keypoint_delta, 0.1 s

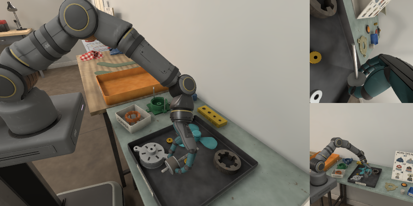R 47 383 273, -47 85 -25, 49 1 -87, 35, tips 14 15 105, 17 63 105, 3 63 105. Camera 467, -2 55 83, 100 3 0

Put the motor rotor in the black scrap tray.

R516536467484482473469480498t503534488i500477493m501488496
